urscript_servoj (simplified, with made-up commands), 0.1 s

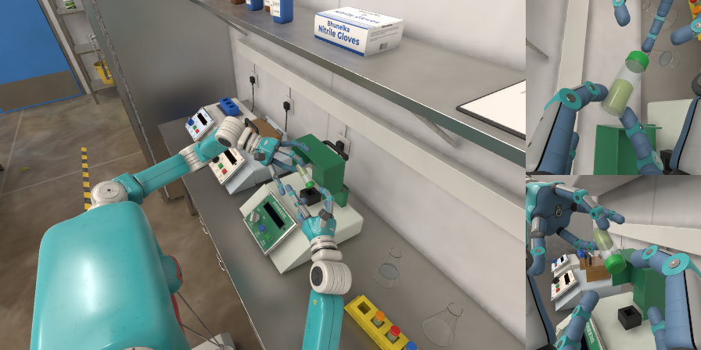R joints 48 31 -16 103 -87 35 -73, 542 -62 386, 39 90 19, 71 -16 -69, 126, tips 0 -94 110, 30 0 123, 0 62 123, -30 0 123. L joints 77 37 -29 102 -119 69 -86, 558 31 420, 64 -66 -39, -77 -56 -31, 126, tips 0 95 110, 16 0 125, 0 -63 123, -16 0 125. Torso joints 452. Camera 203 -507 940, 31 69 -65, 89 -46 -6
right: servoj([0.8412, 0.5455, -0.2788, 1.8011, -1.5269, 0.6159, -1.2672])
right: rq_move(0)
right: set_thumb([0.000, -0.094, 0.110])
right: set_index([0.030, 0.000, 0.123])
right: set_middle([0.000, 0.062, 0.123])
right: set_ring([-0.030, 0.000, 0.123])
left: servoj([1.3426, 0.6442, -0.5001, 1.7747, -2.0820, 1.2107, -1.4967])
left: rq_move(0)
left: set_thumb([0.000, 0.095, 0.110])
left: set_index([0.016, 0.000, 0.125])
left: set_middle([0.000, -0.063, 0.123])
left: set_ring([-0.016, 0.000, 0.125])
set_torso([0.452])

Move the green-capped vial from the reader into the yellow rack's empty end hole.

right: servoj([0.8868, 0.4974, -0.3162, 1.7372, -1.5531, 0.5933, -1.2822])
right: set_middle([0.000, 0.063, 0.124])
left: set_index([0.004, 0.000, 0.119])
left: set_middle([0.000, -0.063, 0.124])
left: set_ring([-0.003, 0.000, 0.119])
